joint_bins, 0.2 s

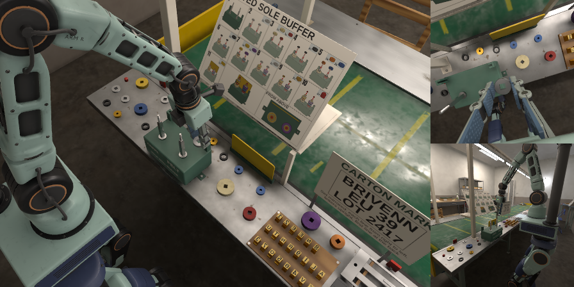R joints 7 12 -1 130 2 30 -7, 421 -50 225, 15 -1 -99, -4 -100 0, 34. Torso joints 398. Base. Camera 36 -508 1060, 40 41 -82, 72 -70 0

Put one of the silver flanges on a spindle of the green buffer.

115 117 134 136 123 131 139 45 128 128 128 128
